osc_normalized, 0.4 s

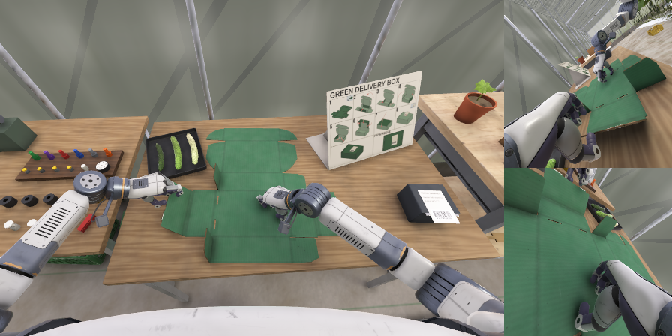R 459 -68 799, 3 1 -100, 64 77 3, 25, tips 17 19 106, 16 75 107, 6 44 74, -10 40 66, -21 39 60. L 468 257 871, 13 -39 -91, -28 87 -41, 23, tips 17 -21 105, 17 -75 108, 6 -44 74, -10 -40 66, -22 -39 60. Base. Head 0 53. Camera 120 0 1491, 61 0 -79, 0 -100 0

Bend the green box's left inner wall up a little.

[0.000, 0.000, 0.000, 0.000, 0.000, 0.000, 0.57, 0.000, 0.000, 0.000, 0.000, 0.000, 0.000, 0.000, 0.000, 0.000, 0.000, 0.000, 0.000, 0.000, 0.000, 0.000, -0.003, -0.085, 0.184, 0.100, 0.045, -0.002, 0.53, 0.000, 0.000, 0.000, 0.000, 0.000, 0.000, 0.000, 0.000, 0.000, 0.000, 0.000, 0.000, 0.000, 0.000, 0.000, 0.000, 0.000, 0.000, 0.000, 0.000]
